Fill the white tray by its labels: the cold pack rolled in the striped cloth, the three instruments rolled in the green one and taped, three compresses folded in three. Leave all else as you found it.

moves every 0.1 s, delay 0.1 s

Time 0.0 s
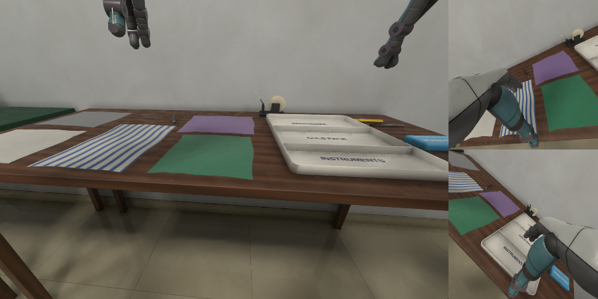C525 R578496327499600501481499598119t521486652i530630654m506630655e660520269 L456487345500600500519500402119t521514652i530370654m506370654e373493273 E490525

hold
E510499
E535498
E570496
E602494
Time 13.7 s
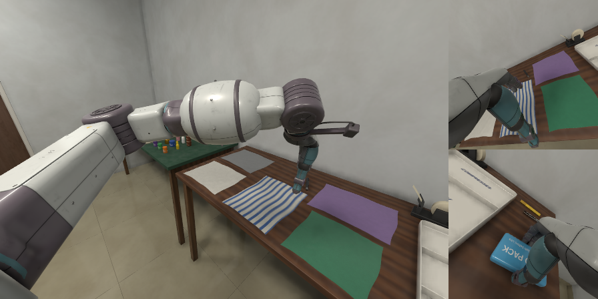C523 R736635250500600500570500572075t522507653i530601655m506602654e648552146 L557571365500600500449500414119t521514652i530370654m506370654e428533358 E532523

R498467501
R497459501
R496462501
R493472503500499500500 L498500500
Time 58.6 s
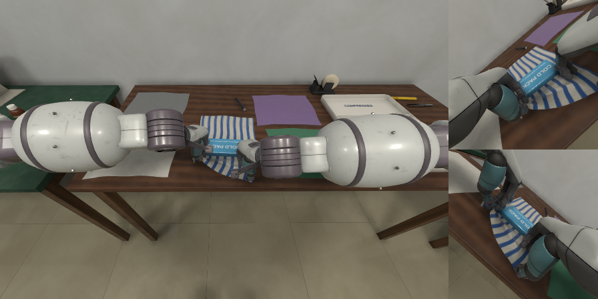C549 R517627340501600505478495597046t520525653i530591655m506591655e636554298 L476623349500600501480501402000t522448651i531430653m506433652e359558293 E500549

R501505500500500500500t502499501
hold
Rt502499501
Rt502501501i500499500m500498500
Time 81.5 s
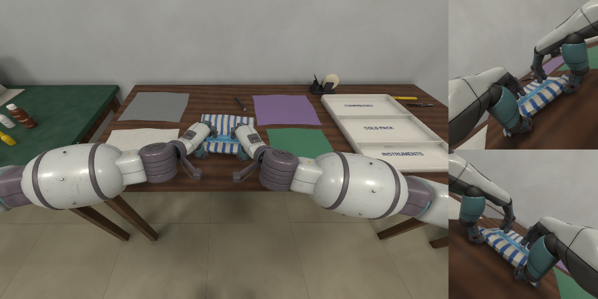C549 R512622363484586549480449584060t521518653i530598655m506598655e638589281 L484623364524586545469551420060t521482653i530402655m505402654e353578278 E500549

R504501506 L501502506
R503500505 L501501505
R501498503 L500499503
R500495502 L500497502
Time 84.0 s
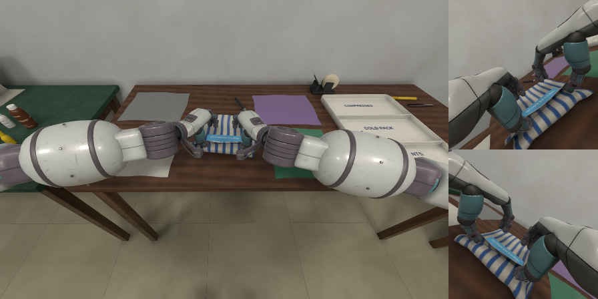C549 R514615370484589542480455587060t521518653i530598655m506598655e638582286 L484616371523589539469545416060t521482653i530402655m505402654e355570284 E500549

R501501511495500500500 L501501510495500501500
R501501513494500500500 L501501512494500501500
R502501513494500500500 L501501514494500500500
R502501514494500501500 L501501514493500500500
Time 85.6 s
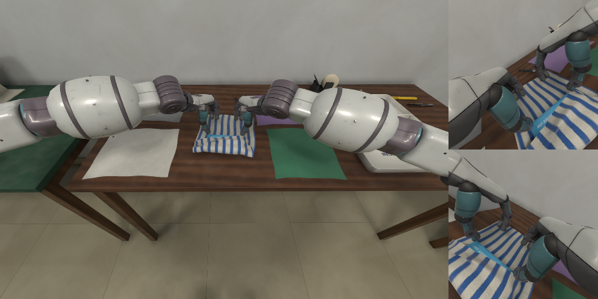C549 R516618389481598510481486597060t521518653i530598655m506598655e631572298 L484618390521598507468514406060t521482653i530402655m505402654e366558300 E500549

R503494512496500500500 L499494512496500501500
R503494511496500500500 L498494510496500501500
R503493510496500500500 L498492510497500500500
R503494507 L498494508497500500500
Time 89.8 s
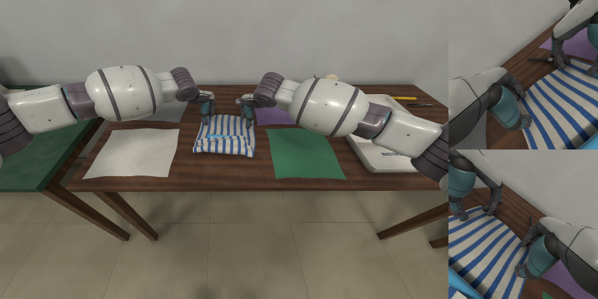C549 R524628407498600504487496599047t521525653i530593654m506593654e620570308 L479628412506600501475503403047t521475653i530408654m506407654e381556313 E500549

R500505499t501512498i500493499m500495499 L499504499t502486498i500509499m500505499
R501505499t500500501i500498500m500497500 L499504499t503476494i500517496m500508498
R501505499t500499500m500499500 L499504499t503474493i500517496m500509498
R501504499t501505500i500496500m500497500 L500503499t501482494i499512497m500509498
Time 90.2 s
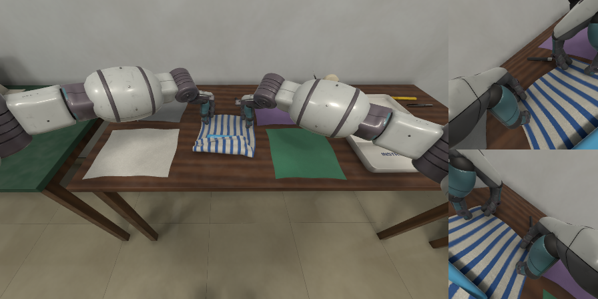C549 R524628406498600504487496599035t521532652i530587654m506588654e621570307 L479629411506600501475503403026t522461651i530418653m506412653e380556312 E500549

R500505498t499498501i500498500m500498500 L500502498t500495499i500504500m500506500
R500504498t500500501i500499500m500499500 L499501498t499503503i500499502
R500504498t500509498i500494499m500496499 L499501499t499508504i500497502m500500502
R500505498t500499501i500498501m500498501 L499501499m500500501
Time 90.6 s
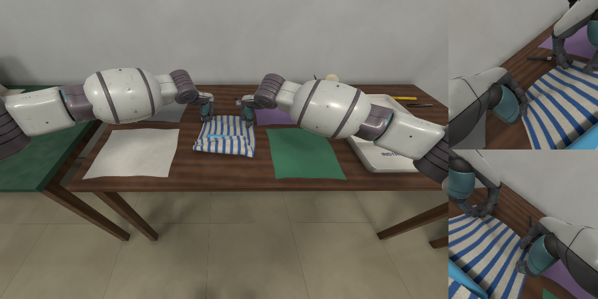C549 R525628406498600504487496599032t522534652i530586654m506587654e621571307 L479629410506600502475503403002t523447647i530428651m506421652e379557312 E500549

R500505498i500497501m500496501 Lt499508502i500497501m500499501
R501504498t500501500i500499500m500499500 L500502498t499511503i500494502m499498502
Rt500496501i500499500 L500502499t499513503i500493502m499497502
Rt500499500i500497499m500498499 Lt499512503i500494501
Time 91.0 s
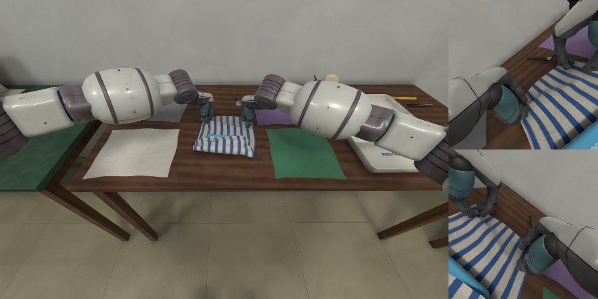C549 R525628405498600504487495599024t522538652i530582655m506583655e621571307 L478629409506600502475503403013t522455650i530424653m506421653e379557311 E500549

Rt499494501i500501500m500499500 Lt499511503i500496501m500497502
Rt499493502 Lt499509502m500497501
Rt499492502 Lt499509502
R500504500t499492502 Lm500498500
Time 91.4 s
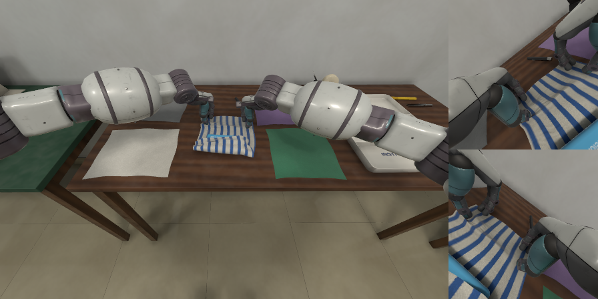C549 R525628405498600505487495599023t522539652i530581654m506582654e622571306 L478628409506600502475503403025t521464653i530418655m506418655e379556311 E500549

Rt499492502 Lt500507501
Lm500501500
hold
Rt500494501
R500503500t500492501i500502500m500502500 L501505500500500501500t500507501i500499500m500498500
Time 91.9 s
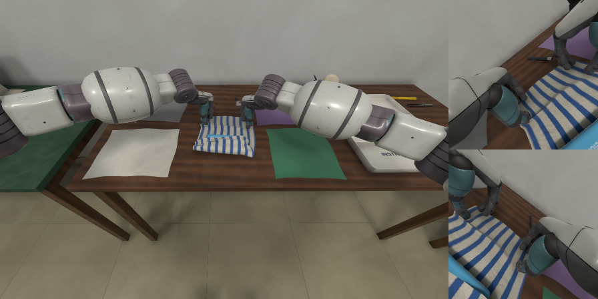C549 R525628405498600504487495599028t521534653i530582654m506582654e622571307 L478628409506600502475503403030t521467653i530417655m506417655e379556311 E500549

R500498501500500499500t500491501 L501504501501500504500
R500496502t500490500i500503500m500504500 L502503502501500505500t500509501i500497500m500497500
R500497503t500497500 Lm500498500
R499499503499500500500t500501499i500503500m500503500 L500504502t501507500i500497500m500498500
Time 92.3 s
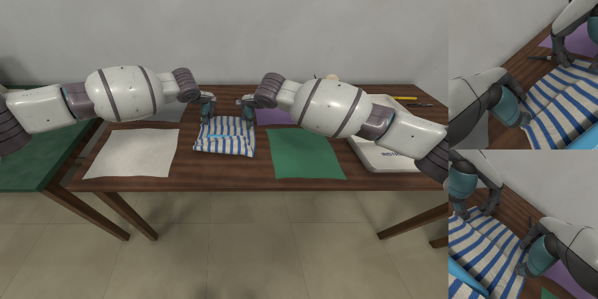C549 R525626405499600504487496599040t521525654i530585654m506585654e621570307 L479628410501600502475502403036t521471654i530415655m506415655e380556312 E500549

R499500503i500503500m500503500 L500504502t501507500i500497500m500497500
R499499503t500500499i500504500m500504500 L500504502
R499500503t500499500 L500504502t501507500i500497500m500496500
R499500503t500498500i500503500m500503500 L501503502i500497500
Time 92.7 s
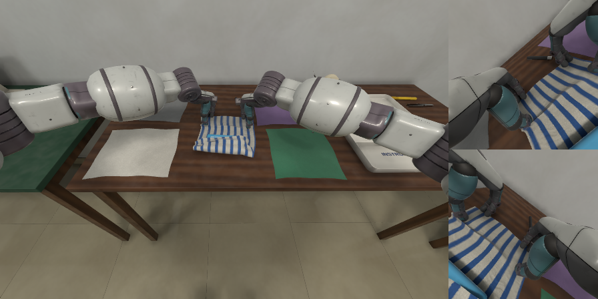C549 R524626406499600503487497599043t521526653i530589654m506589654e621570307 L479628411501600502475502403043t521475653i530412655m506412655e381556313 E500549

R500501503t500498500i500503500m500503500 L501503502500500500500t500507500i500496500m500496500
R500500503t500497500i500504500m500503500 L501503502t500505500
R500500503t500497500m500503500e499497502 L501503502t500506500i500496500m500496500
R500503502e499497502 Lt500504500
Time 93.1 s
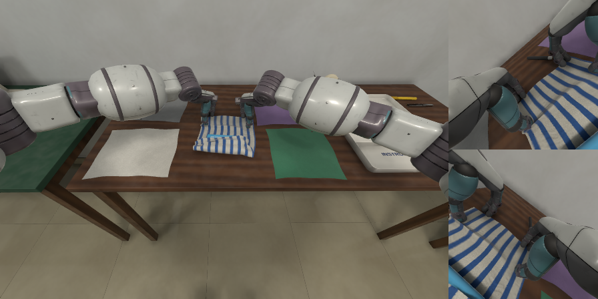C549 R524626407499600503487497599049t521524653i530593654m506593654e620570308 L479628412501600502475502403052t521480653i530408655m505408655e382556313 E500549

R500508501 L500504501501500500500
R500510500 L500506500502500500500t501502500i500498500e499501499
R500509500501500500500 L500508500t500501500e499501499
R500509500 L500509500t501500500
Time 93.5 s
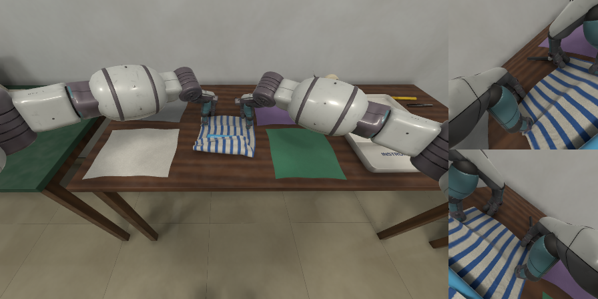C549 R524628407499600503487497599051t521522653i530594654m506594654e619570308 L479628412501600503475503403056t521482653i530406655m505405655e382556314 E500549

Rt501499500 Lt501499501i500501500
Li500501500
Rt502498501 Lt501499501
L499510501t501498501
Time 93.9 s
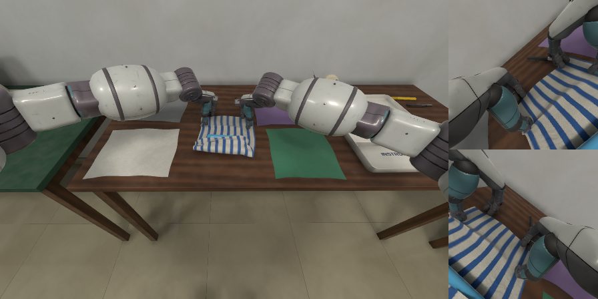C549 R524628408499600504487496599051t520523653i530594654m506594654e619570309 L479628412501600502475503403055t521481653i530406655m505405655e383555314 E500549

Rt502500501 Lt501497500i500501500m500502500
R501509500t502505500i500497500m500498500 L499510500t501497500i500503500
Rt502512498i500492499m500496499 L499510500502500499500t501489499i500508499m500505499
R501509499t503521496i500486498m500492499 L499510500t502479496i500514497m500507498
R500509499t503522496i500487498m500493499 L499510500t503469493i500519495m501511497
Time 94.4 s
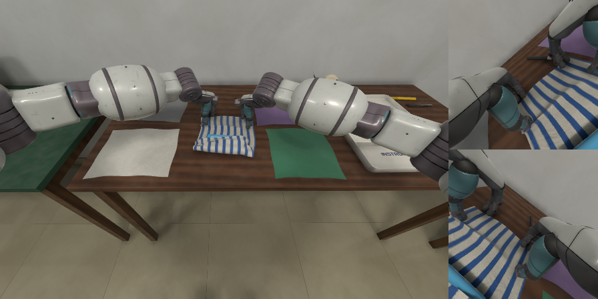C549 R524628407499600503487497599048t520524653i530593654m506593654e620570309 L479628412501600502475502403051t521479653i530408655m505407655e382555314 E500549

R500508500502500500500t502520496i500488498m500492499 L499510500t503472493i500515496m501510497
R501506500t501507499i500495499 L499508499t501488498i500507499m500506499
Rt499497502i500500501m500497501 L499505498t499504502i500499502m500502501
R501505497t499492503i500503501 L499504497501500500500t499510504i500496503m500501502
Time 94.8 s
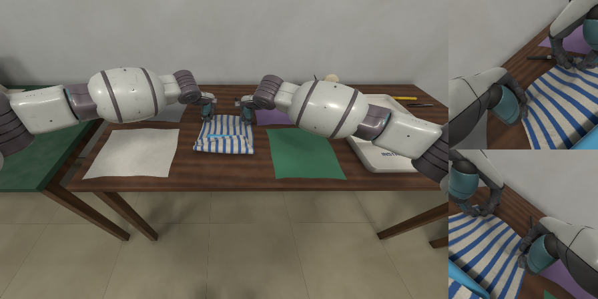C549 R524629406499600505486495599013t523547649i530577652m506584653e620570307 L479629411501600504475504403007t523451647i530427650m506419651e381556313 E500549

Rt499489503i500505502m500501501 Lt499510504i500496503m500501502
R500506497500500500500t498487504i500506502m500501501 L499506498t499509503i500496502m500501501
Rt498486504i500505502 L499507498t499510503i500495501m500499501
R501506498t498485504i500504501m500501501 L499507498500500500500t499512503i500492501m500497501
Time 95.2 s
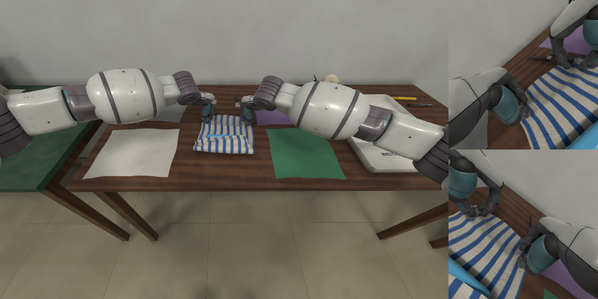C549 R524628406499600506487494599017t523545650i530580654m506583654e621571307 L479629410502600505475506403013t522455650i530425653m506420654e380556312 E500549

R501507498t498483503 Lt499513503i500492501m500496501
Rt498482503 Lt499514503i500494501
Rt498482503 Lt499515503
Rt499482503 Lt499516503i500499500
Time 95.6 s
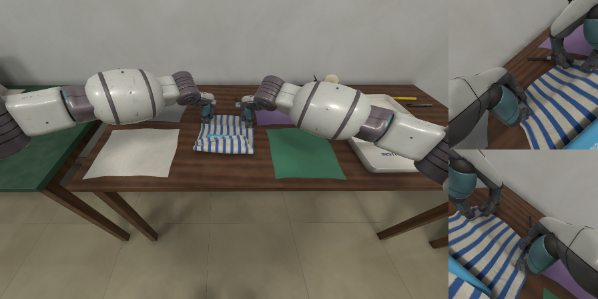C549 R524628406499600506487494599025t522539652i530584655m506584655e621571307 L479629410502600506475506403022t522459651i530417654m506416654e380556312 E500549

R500509499500500500500t499483503 Lt499517504
Rt499483502 Lt499517503
Rt499484502 Lt500516503
R501510499 Lt500514502
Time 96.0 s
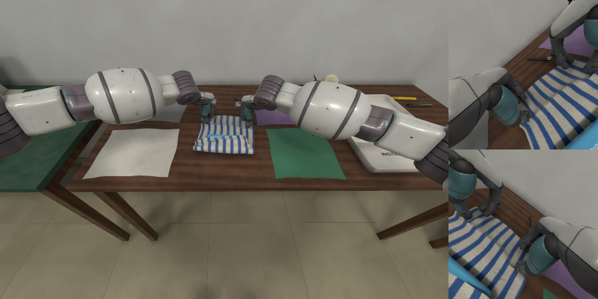C549 R524628406498600506487494599031t521533653i530584655m506584655e621571307 L479628410502600505475506403030t521466653i530416654m506416655e380556312 E500549

Lt500513502
hold
Rt499489501 Lt500512502
Rt499490501
Rt499491501
Rt499493501 Lt501510501
Rt500494501 Lt501509501
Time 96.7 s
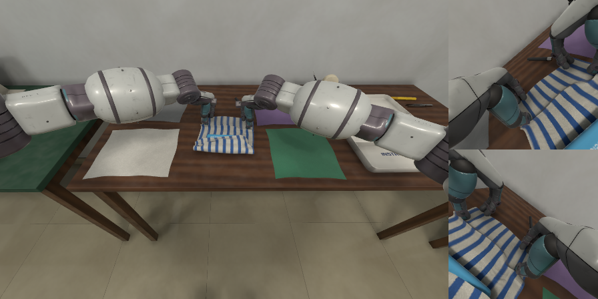C549 R524627406498600505487494599037t521527654i530584655m506584655e621571307 L479628410502600505475505403034t521470654i530416654m506416655e380556313 E500549

Rt500495501
Rt500497500 Lt501508501
Rt501498500
Rt501499500
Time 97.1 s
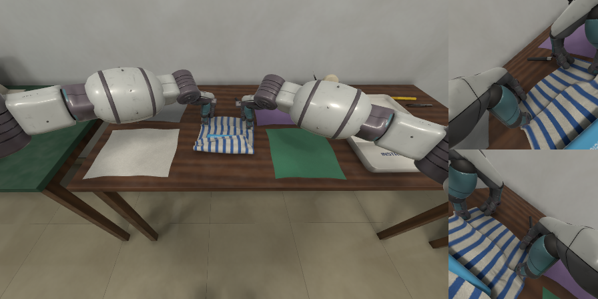C549 R524627405499600505487495599038t520526654i530584655m506584655e621570307 L479628410502600505475505403034t521470654i530416654m506416655e380556313 E500549

Rt501500500 Lt501507500
Rt501501500
R500510501500500500500t502502500 L499511500499500500500
R500509502498500499500i500499500 L499509500498500501500t501504501
R500508503496500499500t502506499i500497499m500498499 L500508501496500501500t501497500i500502500m500502500
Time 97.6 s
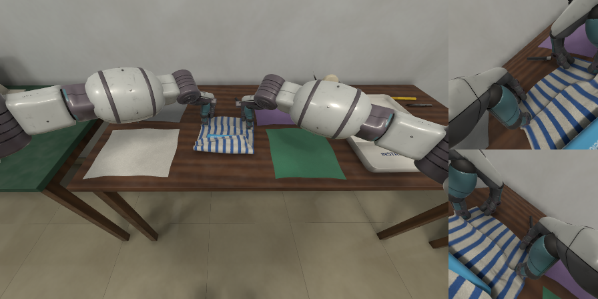C549 R524628405499600504486496599037t520527653i530584655m506584655e621570307 L479628410502600504475504403034t521470653i530416654m506416655e380556313 E500549

R500506503495500499500t502511498i500494499m500497499 L500506502494500502500t501491499i500505499m500503499
R500504503494500499500t502513498i500493499m500496499 L500504503493499502500t501489498i500506499m500504499
R500502503493500499500i500495499 L500503502492500502500t501492498i500504499
R500500502492501499500t500502500i500498500 L500501501492500502500t500498500i500501500m500501500
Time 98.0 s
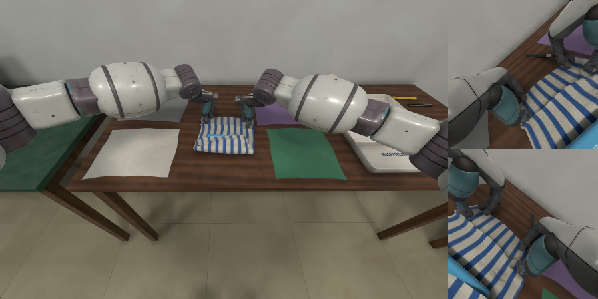C549 R524628405500600496486504599022t522538652i530578654m506581653e619569309 L479628410499600496476496403021t522461652i530420653m506419654e383554314 E500549

R500499501491500498500 L500500501491500503500t499505501i500497501m500497501e512491508
R500498501491500498500t499497501i500502501m500501501 L500499502491500503500t499510502i500493501m500494501
R501498502491500499500t499496501i500504501m500502501 L500499501491500503500t499507501i500495501m500497501
R501498501492500499500t499491501i500509501m500506501e491491508 L500498500491500502500t500507501i500492501m500494501
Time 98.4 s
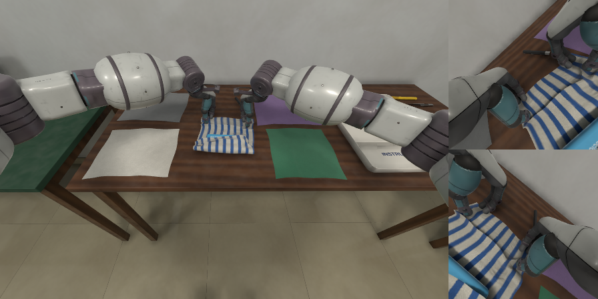C549 R524627405502599485487515598021t522538652i530578654m506581654e615567312 L479627410496599485476485404025t522464652i530419654m506418654e388551317 E500549

R500497499492500499500t499496501i500504501m500502501 L500498499492500502500t500502500i500495501m500497500
R500497497494500499500t500495500i500506500m500504500 L499498497494500502500t500505500i500492501m499494500
R501499495t500499500i500501500m500501500 L499499495498500501500t500501500i500496501m500499500
R501500493502500500500t500496500i500504500m500504500 L498501493502500499500t500504500i500494500m500497500
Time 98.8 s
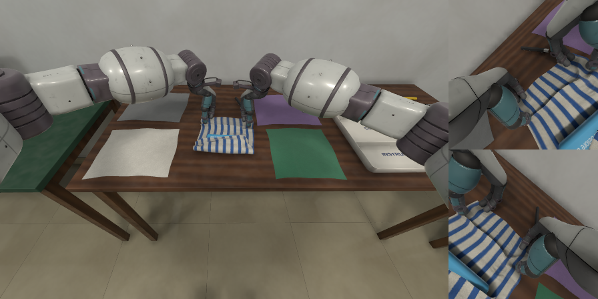C549 R525626404503597475487526596032t521532653i530584655m506584655e612564315 L478626409494597475476474406037t521470653i530412655m506412654e392550319 E500549

R501501490506500501500t500499500i500501500m500501500 L497502491506500499500t500502500m500499500
R501502491508500501500t500496500i500504500m500504500 L497503491508500498500t500505500i500493500m500496500
R500502492509500501500t500499500i500501500m500501500 L498503492508500498500t500502500i500497500m500499500
R501503495509500501500t500496500i500504500m500504500 L498504494508500498500t500505500i500495500m500496500e485501491
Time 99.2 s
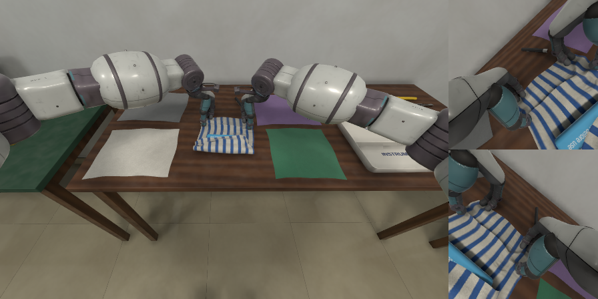C549 R525626401502598481487519597038t521529653i530587655m506587655e616565312 L478626406495598481476481405046t521474653i530406655m506409655e386551317 E500549

R501504495508500501500t500493500i500506500m500506500 L499504495508500498500t500507500i500493500m500494500
R501504496507500501500t500490500i500509500m500509500 L499505497507500498500t500510501i501489500m500491500
R500503497507500501500t500489500i500511500m500511500 L500505498506500498500t500511500i501486499m500489500
R499503499506500501500t500488500i500511500m500515500 L500504499505500498500t500509500i501486499m500491500
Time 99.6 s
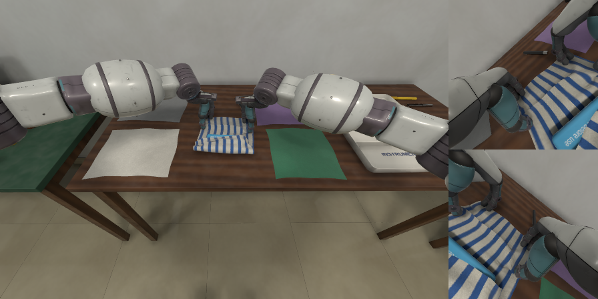C549 R525627400501600494487506599055t521520653i530596655m506595654e621568308 L477628404498600494475494403063t521483653i530398655m506401655e381552313 E500549

R500504500504500501500i500509500m500513500 L500504499504500499500i500490499
Rm500508500 L500503500502500499500i500497500m500496500
Rm500505500 Li499505501m500496500
Li499507501
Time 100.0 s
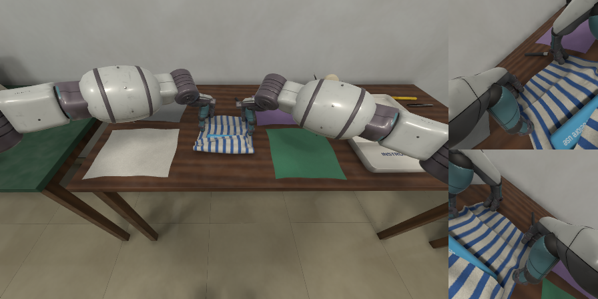C549 R525628400500600500487500599075t521511653i530606655m506607654e623569306 L477628404500600499475499403079t521489653i530386654m506395654e378553311 E500549

Rm500502500 Li500506500
Rm500501500 Li500504500
Rm500500501 Li500504500
hold
Rm500499501
hold
